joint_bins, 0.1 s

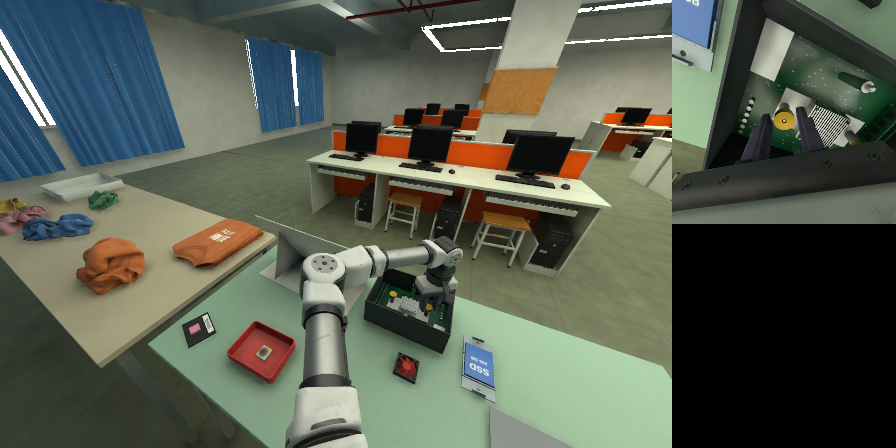R joints -21 91 97 83 88 83 100, 789 -202 72, 0 0 -100, -32 95 0, 31. Torso joints 653. Base. Camera 259 15 669, 85 14 -51, 16 -99 0

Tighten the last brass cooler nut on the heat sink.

128 129 129 128 127 128 83 72 128 128 128 128
